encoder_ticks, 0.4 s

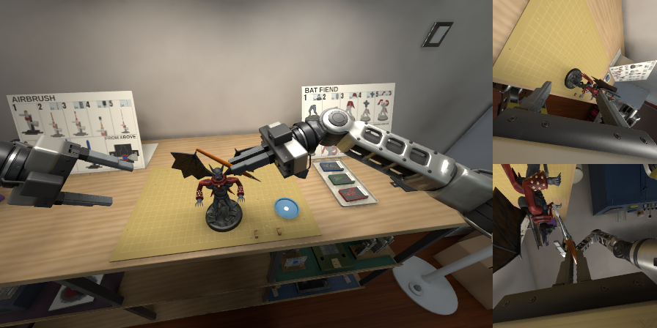R joints 66 41 -65 106 138 -55 112, 368 20 244, -30 92 -24, -94 -33 -8, 8. L joints -21 72 36 128 106 -71 -119, 363 277 197, 39 -59 -71, 38 -60 71, 85. Torso joints 391. Base. Head 0 40. Camera 125 0 454, 76 0 -64, 0 -100 0
2795,2516,1311,3255,3613,1420,3322,8,1805,2864,2462,3503,3249,1236,699,85,391,0,0,2048,2049,2505

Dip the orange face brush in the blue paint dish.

2870,2319,1307,3120,3618,1352,3266,0,1805,2864,2463,3503,3250,1236,699,85,391,0,0,2048,2048,2505
